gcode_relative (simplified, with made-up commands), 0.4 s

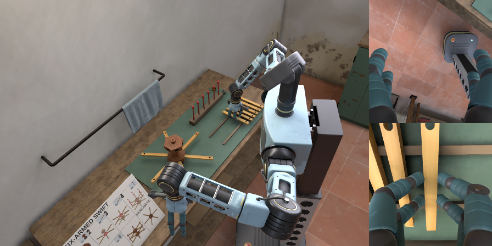R 258 -459 44, -1 0 -100, 49 87 0, 12, tips 19 -14 130, 19 14 131, -19 14 130, -19 -14 130. L 391 418 482, 0 0 -100, 0 -100 0, 112, tips 19 66 131, 19 -66 131, -19 -66 131, -19 66 131. Base. Camera 199 839 1404, 20 -65 -73, -98 -17 -11

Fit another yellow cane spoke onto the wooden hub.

T1 G91 G1 X17.9 Y46.2 Z49.7 A-0.3 B-0.2 C3.9 S0.0
T1 M100 (thumb) -0.9 1.0 -0.7
T1 M100 (index) 0.0 -1.4 -1.3
T1 M100 (middle) 0.0 -1.5 -1.2
T1 M100 (ring) 0.0 1.9 -1.5
